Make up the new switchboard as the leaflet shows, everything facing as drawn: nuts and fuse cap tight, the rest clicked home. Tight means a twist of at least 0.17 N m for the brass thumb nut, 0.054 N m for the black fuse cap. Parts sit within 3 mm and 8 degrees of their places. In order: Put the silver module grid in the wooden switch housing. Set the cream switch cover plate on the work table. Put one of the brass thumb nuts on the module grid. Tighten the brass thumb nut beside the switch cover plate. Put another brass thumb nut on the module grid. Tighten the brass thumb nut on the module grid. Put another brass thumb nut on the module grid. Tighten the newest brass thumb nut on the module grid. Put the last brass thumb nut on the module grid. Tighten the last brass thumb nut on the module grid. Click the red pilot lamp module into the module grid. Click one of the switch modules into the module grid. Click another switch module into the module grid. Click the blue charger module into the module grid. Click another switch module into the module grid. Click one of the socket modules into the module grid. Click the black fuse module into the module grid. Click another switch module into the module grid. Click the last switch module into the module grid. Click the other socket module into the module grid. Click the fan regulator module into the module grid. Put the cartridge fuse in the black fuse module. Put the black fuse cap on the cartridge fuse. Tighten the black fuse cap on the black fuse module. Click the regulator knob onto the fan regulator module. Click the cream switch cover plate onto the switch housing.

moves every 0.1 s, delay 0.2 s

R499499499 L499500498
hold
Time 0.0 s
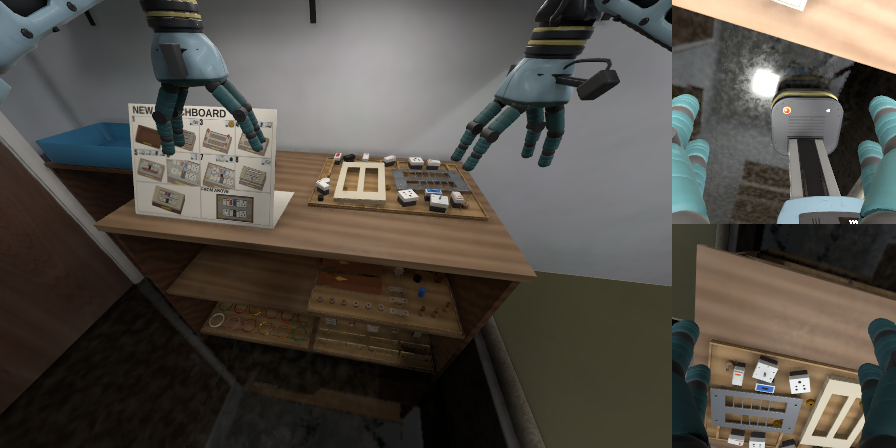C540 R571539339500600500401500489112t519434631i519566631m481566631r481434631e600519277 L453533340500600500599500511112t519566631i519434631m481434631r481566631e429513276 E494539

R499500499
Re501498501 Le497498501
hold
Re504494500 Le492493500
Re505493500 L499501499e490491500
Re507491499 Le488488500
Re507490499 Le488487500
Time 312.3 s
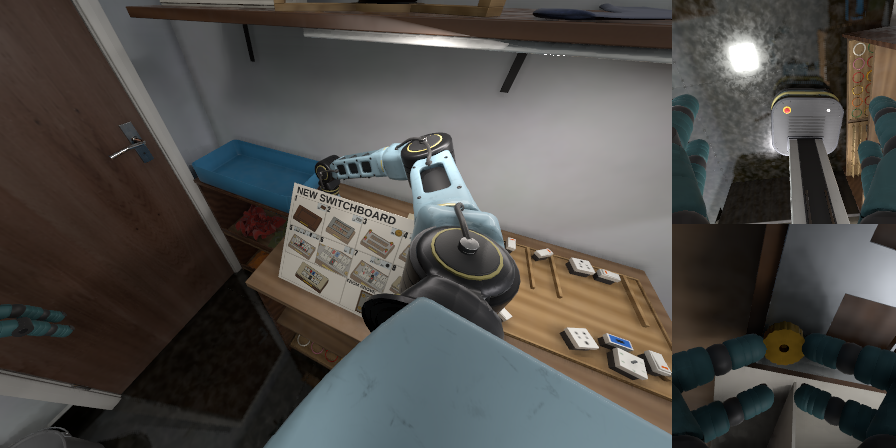C546 R496647388498600491596500471019t518482609i519518609m481514607r481485607e548559345 L385590268500600500559500581112t519566631i519434631m481434631r481566631e401528193 E446546

R493498508501575500500t500504498m500498499r500502499
R495498509501575500500i500494497
R498498510501575500500
R500499511500575500500
R502498510500575500500
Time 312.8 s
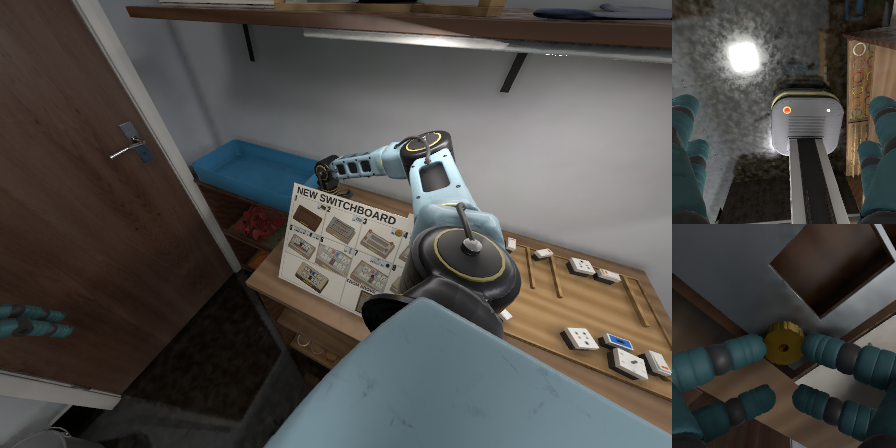C546 R493647391492600498524500403019t518483609i519517609m481513606r481487606e547559345 L385590268500600500559500581112t519566631i519434631m481434631r481566631e401528192 E446546

R505498510501575500500
R507498509501575500500i500495498m500501501r500499501e495496502
R509499507501575500500t500503499i500496498
R511498505501575500500
R512499502500576500500
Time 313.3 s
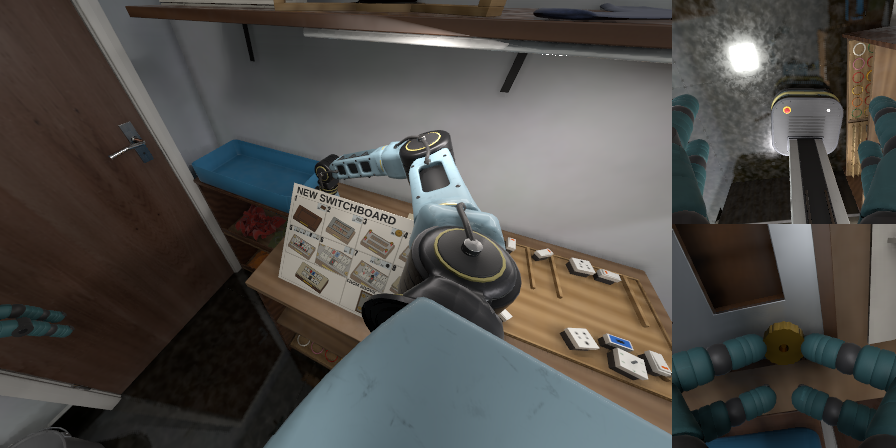C546 R494647396494600506430500429019t518483609i519517609m481513606r481487606e547559345 L385590268500600500559500581112t519566631i519434631m481434631r481566631e401528192 E446546

R512499501500574500500m500501501r500499501
R511499499501564500500t500502499i500497499m500502501r500498501
R509499498501551500500
R506499497501532500500
R503499498500517500500i500496498m500500499r500500499
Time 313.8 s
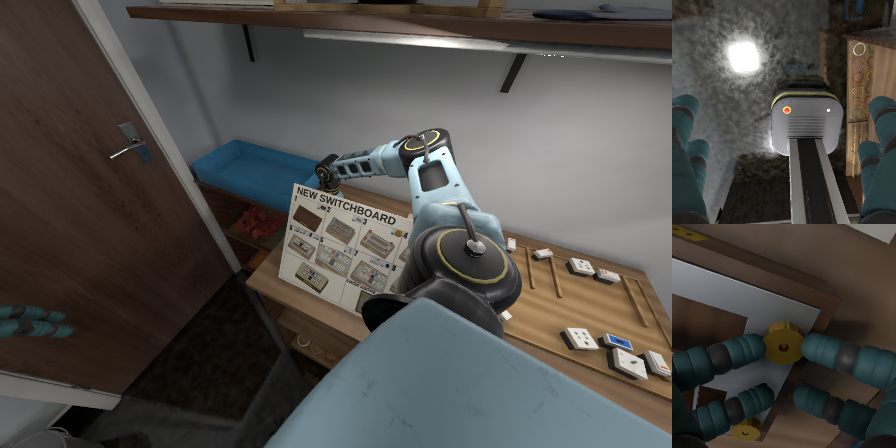C546 R498647398502600508402500519019t518482609i519518609m481514608r481485608e547558345 L385590268500600500559500581112t519566631i519434631m481434631r481566631e401528192 E446546

Rt500503498
Ri500495497m500499499r500501499
Rr500501500
Rm500499500
R500499499500498500500t500502499i500497499
R499499499500496500500t500500501i500500501m500501500r500499500
R498498499500488500500t500498500i500502500m500503500r500497500
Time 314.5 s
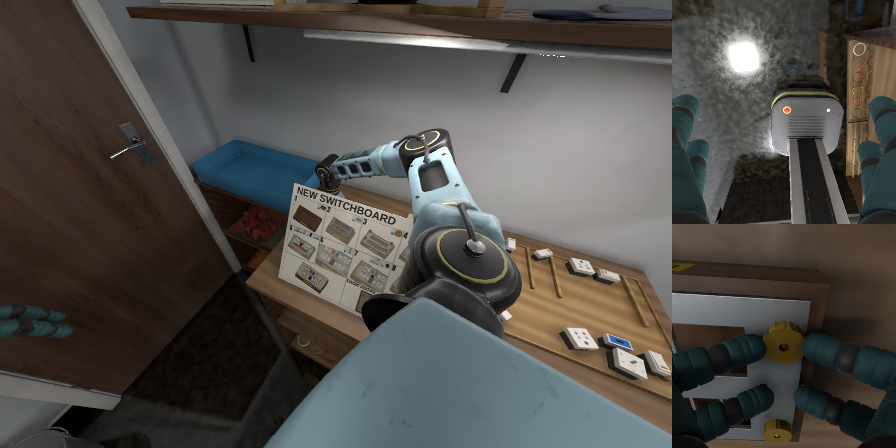C546 R499647397504600508408500539019t518483609i519518609m481514607r481486607e547558345 L385590268500600500559500581112t519566631i519434631m481434631r481566631e401528192 E446546

R497498499500479500500t500496500i500505500m500505500r500495500
R494499499500464500500t500494499i500506499m500507501r500493501
R492498499500448500500t500495499m500506501r500494501
R490498497500436500500t500497500i500502500m500505502e499499500
R489498496500429500500r500497501e498500500
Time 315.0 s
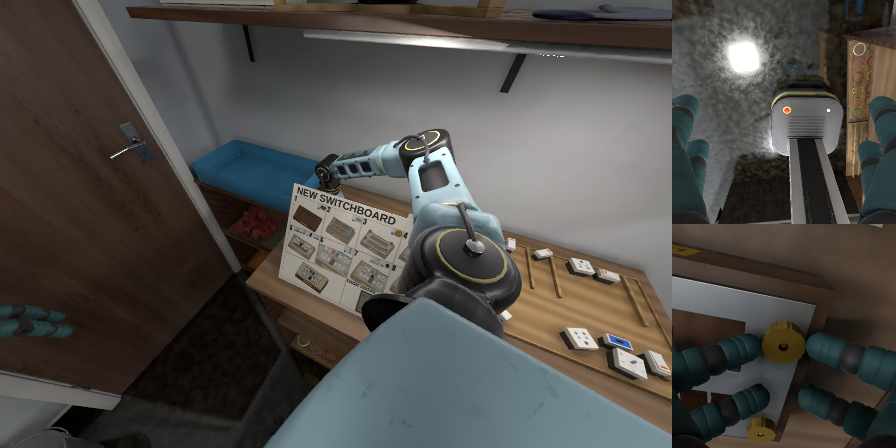C546 R498647398502600508402500520026t518479609i519522610m481518607r481482607e547558345 L385590268500600500559500581112t519566631i519434631m481434631r481566631e401528192 E446546

R489499494500426501500t500501500m500502501e498499500
R491499492500425500500t500501500
R492499490500425500500
R494499488500425500500
R497499487500425501500
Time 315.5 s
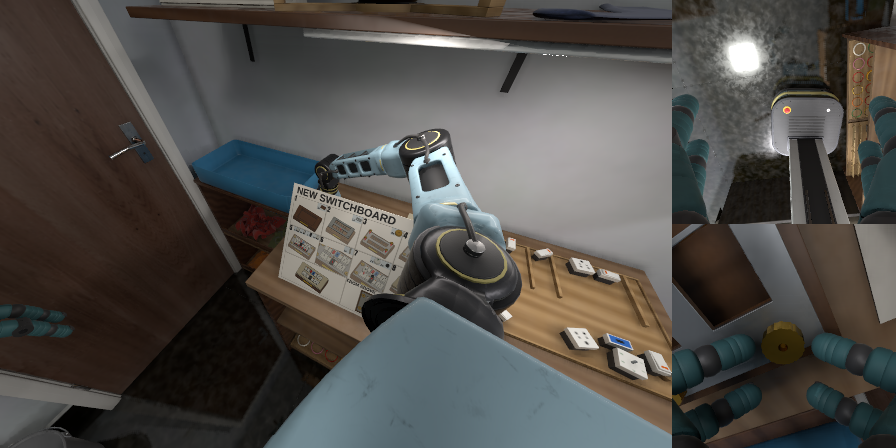C546 R494647396495600506426500433031t518476609i519524610m481523609r481477609e547558345 L385590268500600500559500581112t519566631i519434631m481434631r481566631e401528192 E446546

R499499486500425501500
R502499486500425501500
R504499487500425500500
R506499488500425500500e497498501
R508499489500425500500e497499501
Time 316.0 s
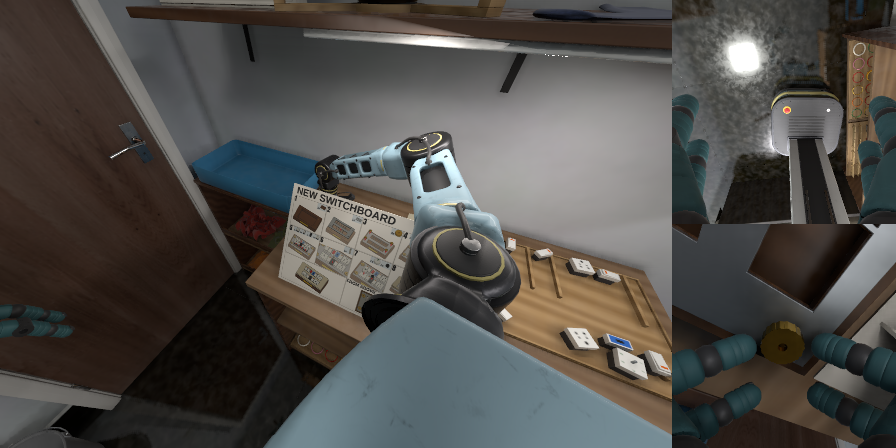C546 R493647392492600498519500402031t518477609i519524610m481523609r481477609e548559345 L385590268500600500559500581112t519566631i519434631m481434631r481566631e401528192 E446546

R510499491499425500500
R511499494499425500500
R513499496500425500500
R512499499500425500500
R512499501500425500500
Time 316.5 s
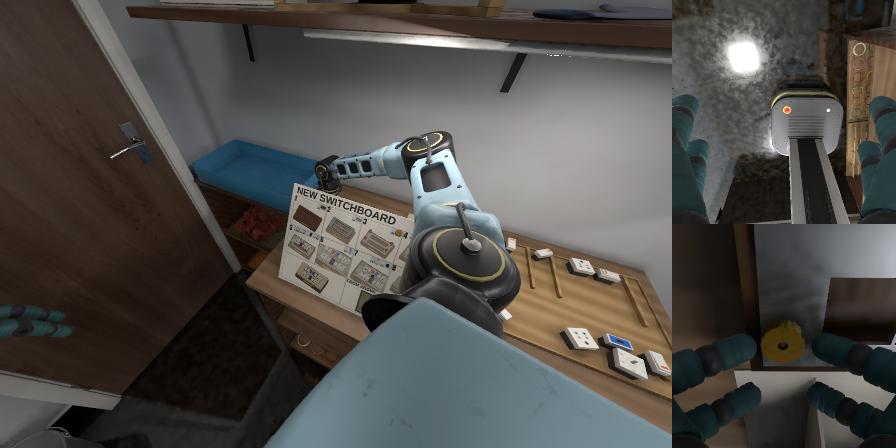C546 R496647388497600491594500466031t518477609i519524610m481523609r481477609e548559345 L385590268500600500559500581112t519566631i519434631m481434631r481566631e401528192 E446546

R512499503500425500500
R510499505499425500500e496498501
R509499507499425500500
R507499509500425500500
R505499510500425500500
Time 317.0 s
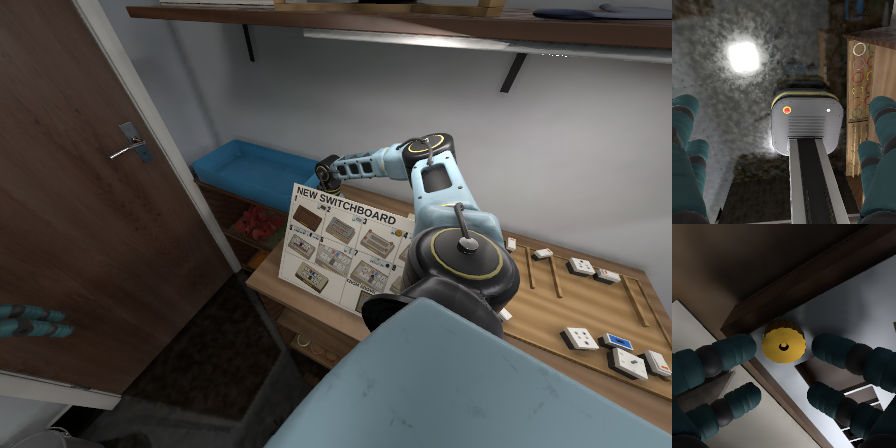C546 R501647389506600493578500563031t518477609i519524610m481523609r481477609e548559345 L385590268500600500559500581112t519566631i519434631m481434631r481566631e401528192 E446546

R502499511500425500500
R500499511500425500500i500500499
R498499510500432500500
R497499507500442500500
R497499505500459500500
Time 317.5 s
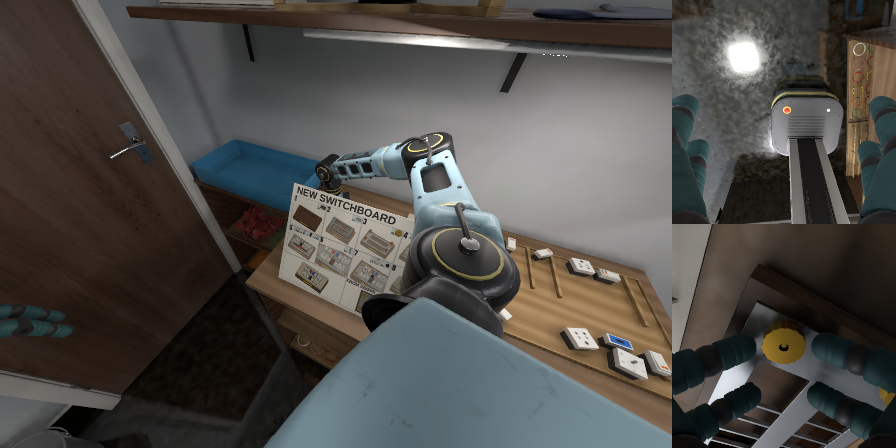C546 R502647393509600501486500599031t518477609i519524609m481523609r481477609e548559345 L385590268500600500559500581112t519566631i519434631m481434631r481566631e401528192 E446546

R499499502500476500500
hold
R500499499
hold
hold
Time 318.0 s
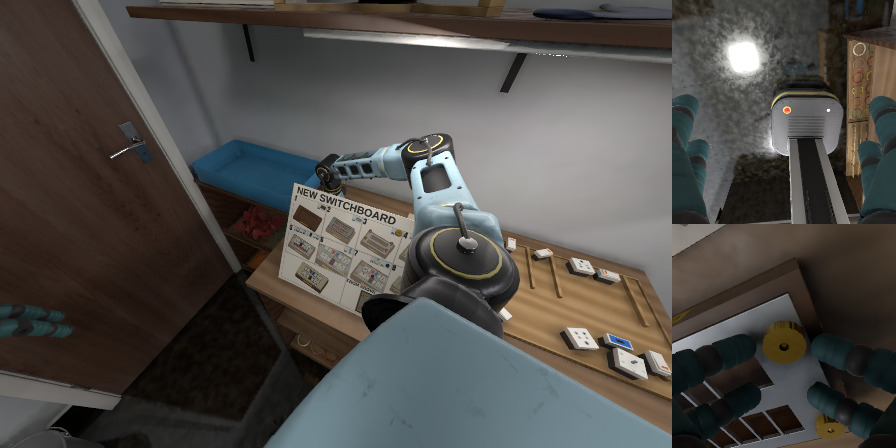C546 R501647396507600505436501577030t518477609i519523609m481523609r481477609e548560345 L385590268500600500559500581112t519566631i519434631m481434631r481566631e401528192 E446546

R500499498500502500500t500505500i500496500m500495500r500505500
R500499498500503500500
R501499498500504500500t500505500i500496500
R501499498501506500500t500504500i500496500m500496500r500504500
R502499497501515500500t500501499i500499499m500499499r500501499
R502499495501526500500t500503497i500495497m500496497r500504497
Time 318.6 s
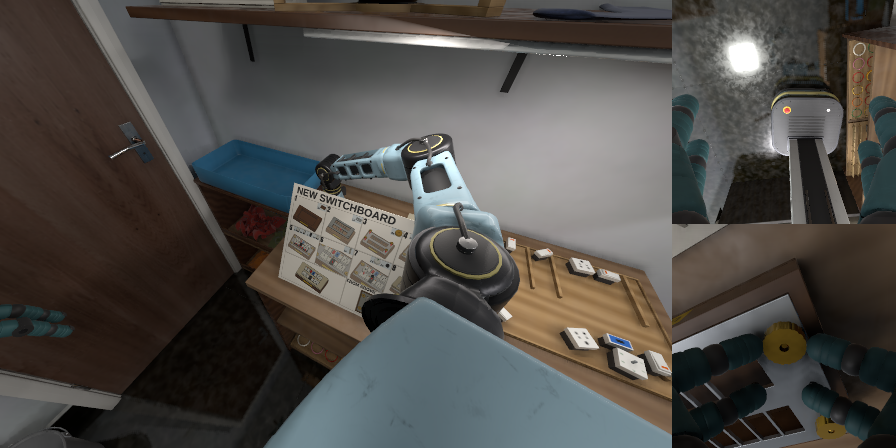C546 R501647396507600505438501578023t518481609i519520609m481519609r481481609e548560345 L385590268500600500559500581112t519566631i519434631m481434631r481566631e401528192 E446546

R503499492500544500500t500505496i500492495m500493495r500507495e497498501
R503498489500558500500t500506496i500491495m500492495r500508495e497497501
R502498487500568500500t500506497i500491496e497496501
R500498487500573500500m500496499r500504499
R497498487500575500500t500506498r500501501
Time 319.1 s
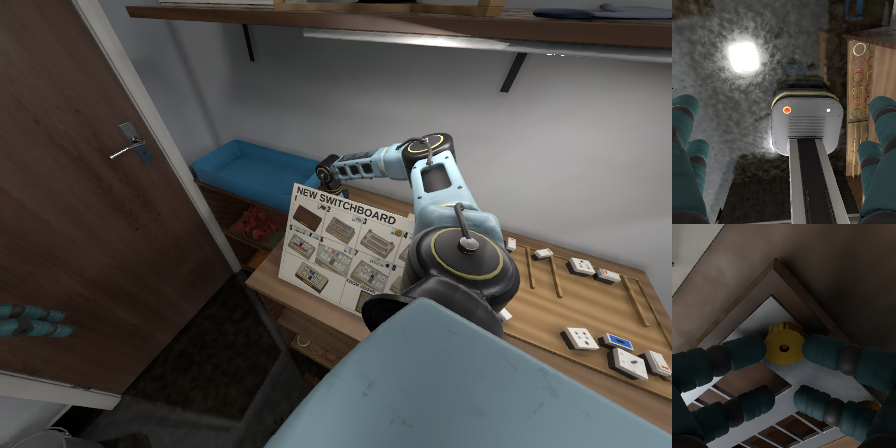C546 R502647394508600502473500596019t518483608i519518607m481512605r481488605e548559345 L385590268500600500559500581112t519566631i519434631m481434631r481566631e401528192 E446546

R495498488500575500500t500505499i500493497m500500502r500499502
R493499489500575499500t500504498i500494497m500502502r500498502
R491499491500575500500t500503499i500496498m500504503r500497503
R490499493500575500500t500502499i500497499m500504503r500496503
R489499495500575500500i500498499m500504502r500496502
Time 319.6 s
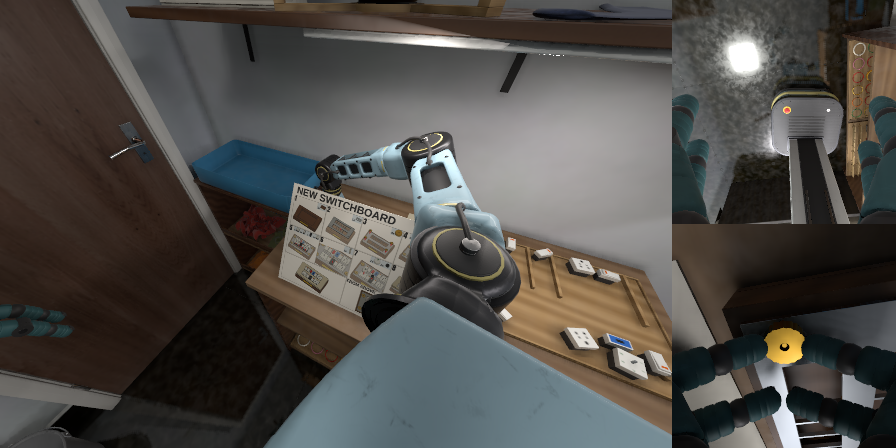C546 R501647389506600494567500574018t518483609i519518608m481509605r481490605e548559345 L385590268500600500559500581112t519566631i519434631m481434631r481566631e401528192 E446546

R489499497500575500500t500501499i500498499
R489499500500575500500m500503501r500497501e497498501
R489499502500575500500r500499501
R490499504500575500500t500503499i500496498m500499500r500501500
R491499506500575500500t500504498i500495497m500497498r500503498
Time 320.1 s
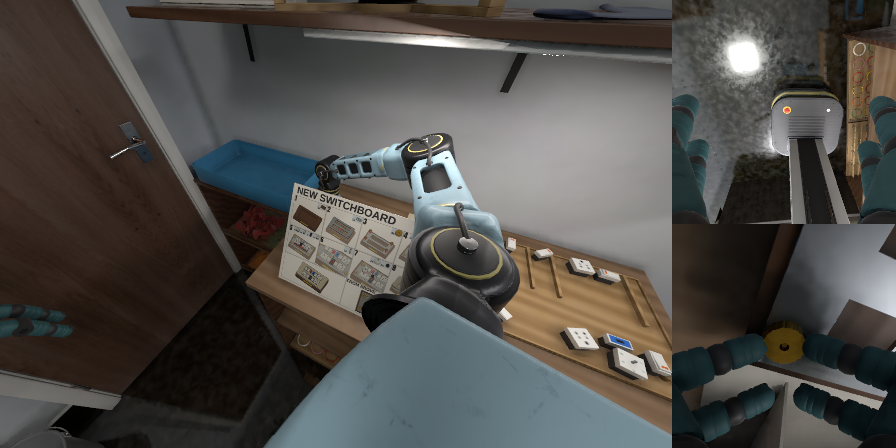C546 R497647388498600491598500481020t518482609i519518609m481514607r481486607e548560345 L385590268500600500559500581112t519566631i519434631m481434631r481566631e401528193 E446546

R493499508501575500500
R496499510501575500500m500498499
R498499510501575500500i500496498
R500499510500576500500m500501501r500499501e496497501
R503499510500576500500t500503499i500497498e496497501
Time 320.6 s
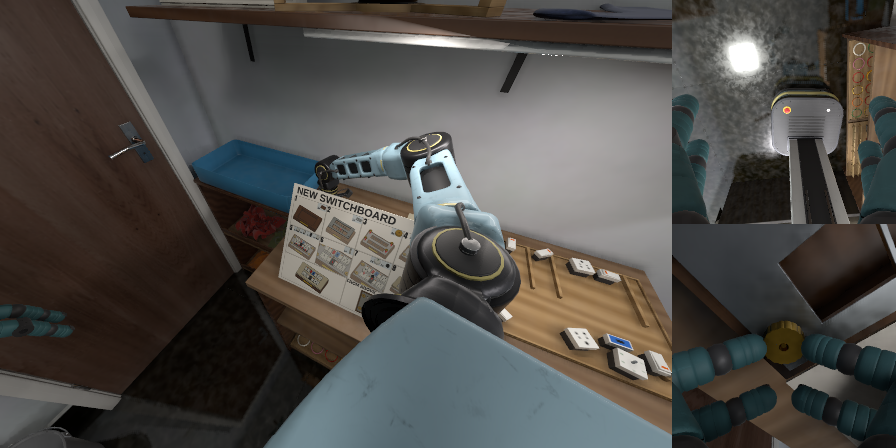C546 R493647391492600497534500406019t518483609i519518608m481512606r481487606e548559345 L385590268500600500559500581112t519566631i519434631m481434631r481566631e401528192 E446546

R505498510500575500500e494496502
R507498508501575500500i500497499m500501501
R509498507501575500500
R511499505501575500500t500502499i500497499
R511499503501575500500r500499501
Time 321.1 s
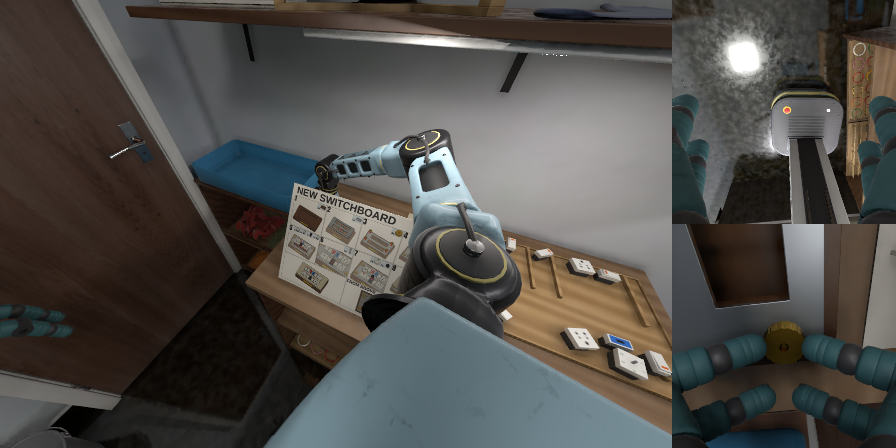C546 R494647396494600505437500422019t518483609i519518608m481513607r481487607e547558345 L385590268500600500559500581112t519566631i519434631m481434631r481566631e401528192 E446546

R512499500501573500500i500497498m500501500
R510499499500564500500
R509499498500551500500r500499500
R505499498500533500500i500498499m500501500
hold
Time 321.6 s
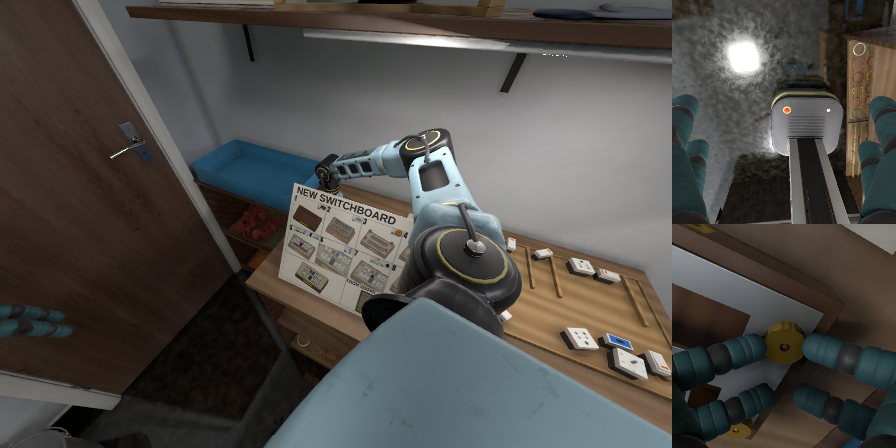C546 R498647398501600508401500511019t518483609i519518609m481514608r481486608e547558345 L385590268500600500559500581112t519566631i519434631m481434631r481566631e401528192 E446546

Ri500497499
Ri500496498m500499499r500501499
Rt500503498
hold
R500499499500498500500t500501499i500498499
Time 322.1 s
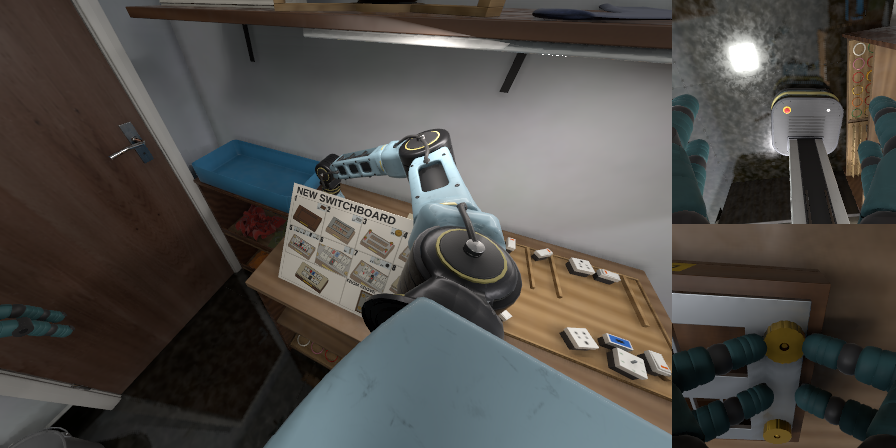C546 R499647397504600507408500539019t518483609i519518609m481514607r481486607e547558345 L385590268500600500559500581112t519566631i519434631m481434631r481566631e400528193 E446546

R500499499500496500500t500500501i500501500m500501500r500499500
R499498499500489500500t500498500i500503500m500503501r500497501
R497498499500479500500t500496500i500505500m500505501r500495501e497497501
R494498499500464500500t500494499i500506500m500508501r500492501
R491498499500448500500i500504500m500507501r500493501
R490499498500436500500i500501500m500505501r500495501
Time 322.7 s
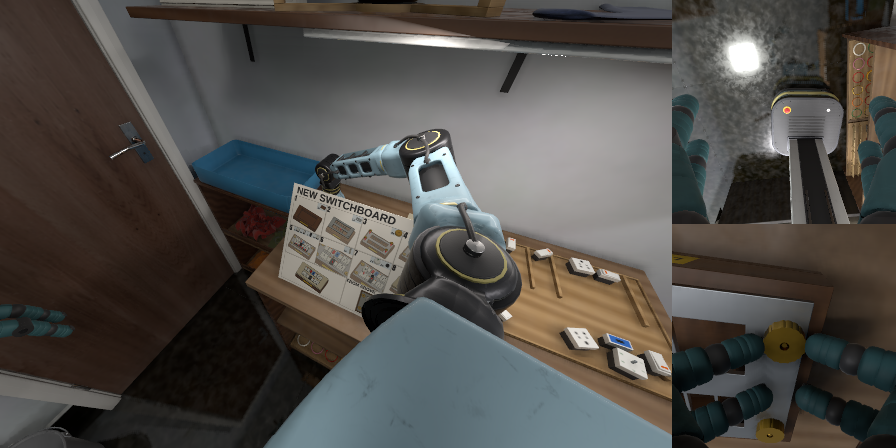C546 R499647398503600508404500529023t518481609i519520609m481516607r481484607e547558345 L385590268500600500559500581112t519566631i519434631m481434631r481566631e401528193 E446546

R489499496500429500500m500503501
R490499493500426500500
R491498491500425501500t500501500
R493499489500425501500
R494499488500425501500
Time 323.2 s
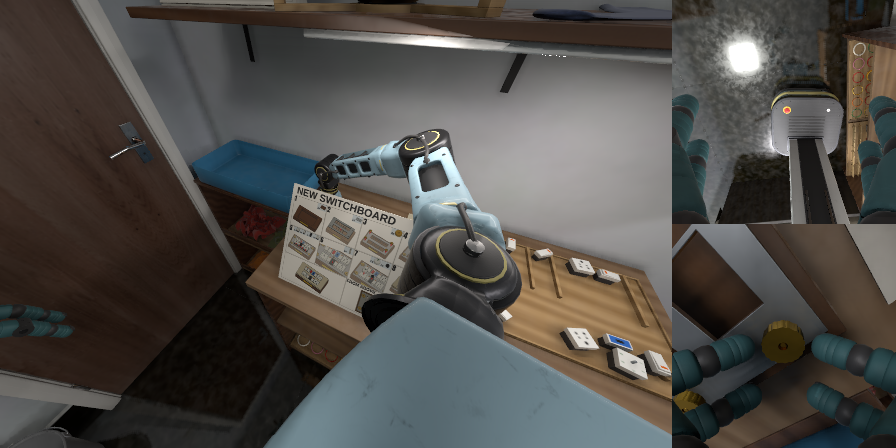C546 R495647397496600506419500441031t518476609i519523609m481523609r481477609e547558345 L385590268500600500559500581112t519566631i519434631m481434631r481566631e401528192 E446546

R496499487500425500500e497500501
R499499487500425500500e498499500
R501499487500425500500e498499500
R504499487500425500500e499500500
R506499488499425500500
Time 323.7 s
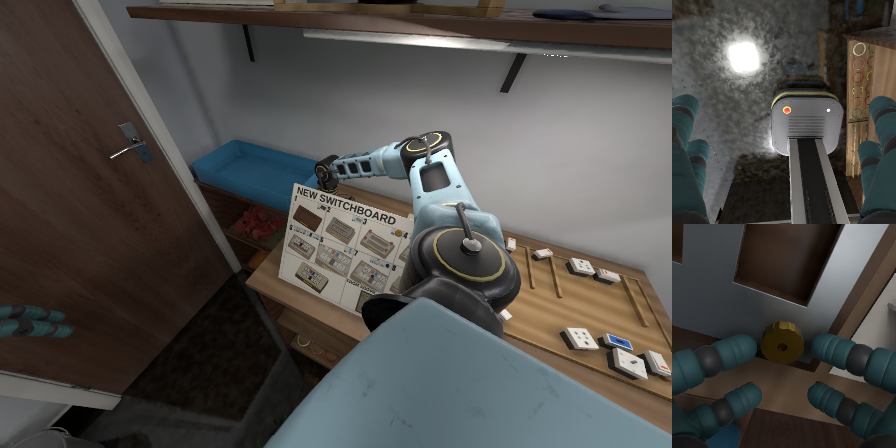C546 R493647393492600500499500400030t518477609i519523609m481523609r481477609e547559345 L385590268500600500559500581112t519566631i519434631m481434631r481566631e401528192 E446546

R508499489499425500500
R510499492499425500500
R511499493500425501500
R512499496500425501500
R513499498500425501500
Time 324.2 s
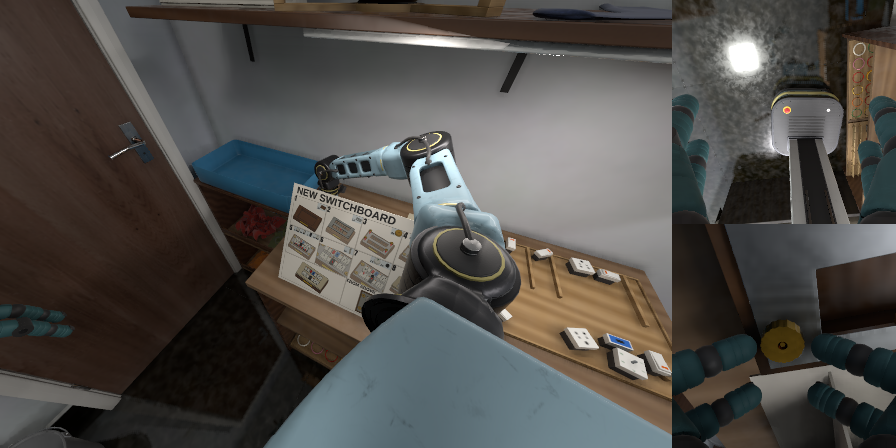C546 R495647388496600492585499447030t518477609i519523609m481523609r481477609e548559345 L385590268500600500559500581112t519566631i519434631m481434631r481566631e401528192 E446546

R513499501500425500500
R512499504500425500500e497499501
R510499506500425499500e495498501
R509499507500425500500e497499501
R507499508500425500500e497498501
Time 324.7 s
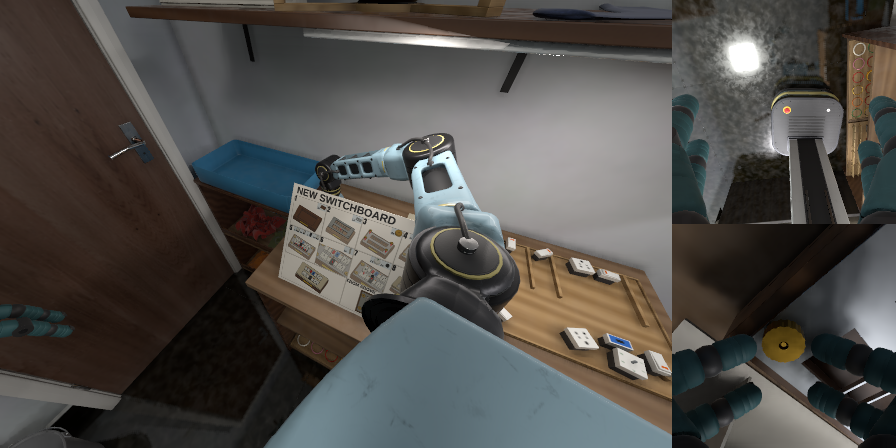C546 R500647388504600492589500546030t518477609i519523609m481523609r481477609e548559345 L385590268500600500559500581112t519566631i519434631m481434631r481566631e401528192 E446546

R505499510500425500500e497500501
R502499511500425500500
R500499511500425499500
R498499509500431500500
R497499508500442500500
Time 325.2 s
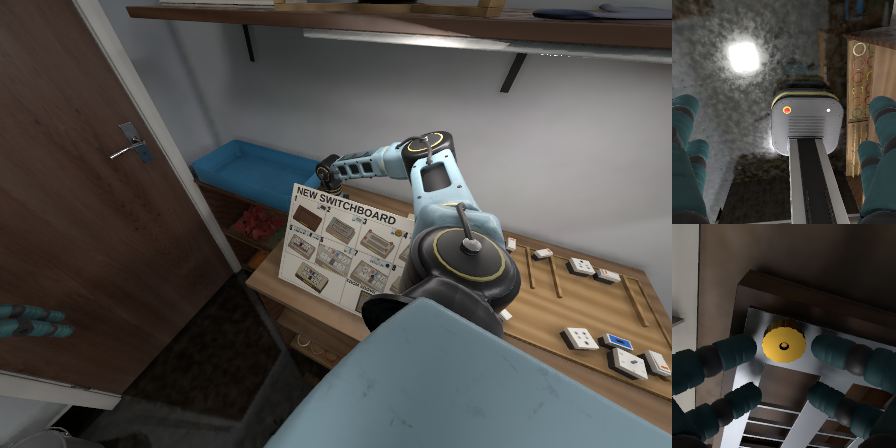C546 R502647392509600499507500600030t518477609i519523609m481523609r481477609e548559345 L385590268500600500559500581112t519566631i519434631m481434631r481566631e401528192 E446546

R497499505500459500500
hold
R499499500500490500500
hold
R500498499500499500500
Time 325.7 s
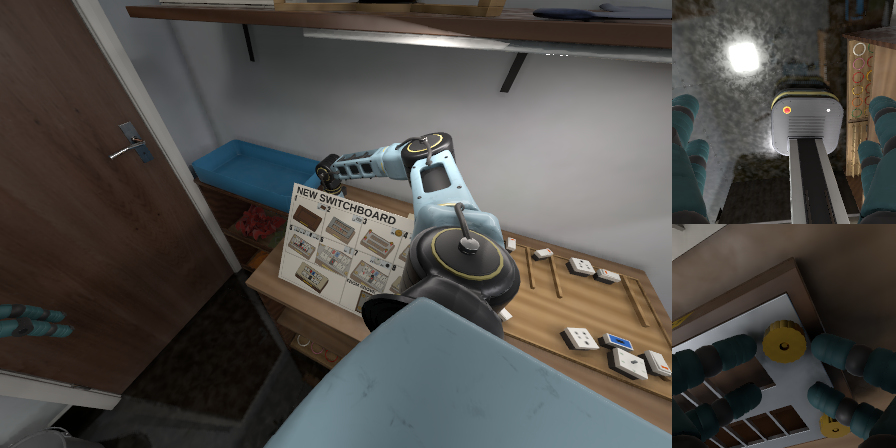C546 R502647396507600505438501578030t518477609i519523609m481523609r481477609e548559345 L385590268500600500559500581112t519566631i519434631m481434631r481566631e401528192 E446546

hold
hold
R500499498501501500500t500505500i500495500m500495500r500505500
R501499498500503500500
R501499498500504500500
R501499498500506500500r500502500
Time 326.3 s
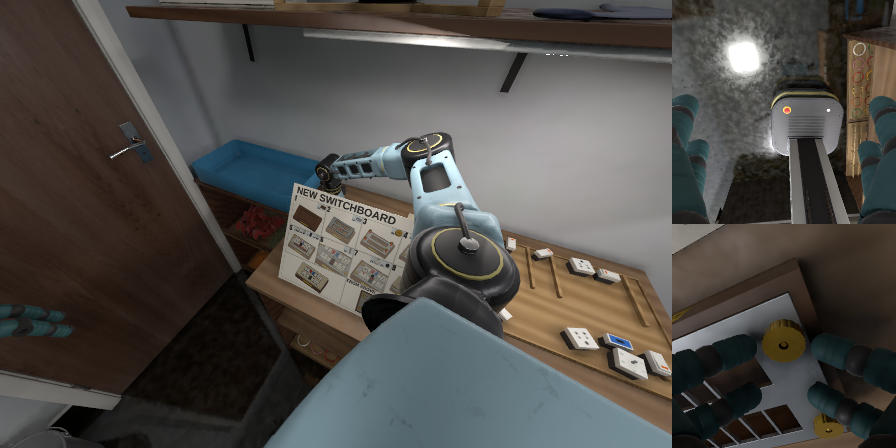C546 R501647396507600505436501576029t518478609i519523609m481523609r481478609e548559345 L385590268500600500559500581112t519566631i519434631m481434631r481566631e401528192 E446546

R502499496500515500500t500502499i500497498m500497498r500502498
R502499495501526500500t500504497i500493495m500494496r500506496
R503499492500544500500t500506496i500491494m500492495r500508495
R503499489500558500500
R502498487500569500500t500506497i500491496m500495497r500506497e496498502
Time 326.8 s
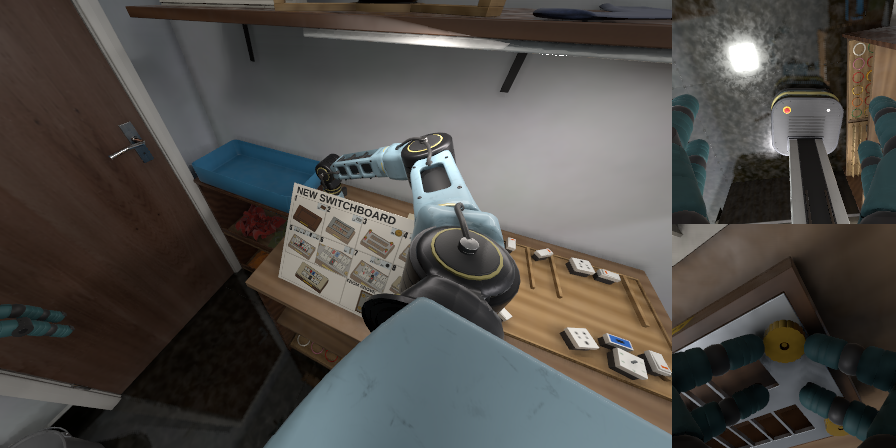C546 R502647395508600504447501585021t518482608i519519608m481517607r481483607e548559345 L385590268500600500559500581112t519566631i519434631m481434631r481566631e401528192 E446546

R500499486501573500500t500506498m500497500r500503500
R497499487501575499500i500492497
R495499487500575500500t500504499i500494498m500501502r500498502
R493499489500575500500t500503499i500494498m500502502
R492500491500575500500t500502499i500496498m500504502r500496502
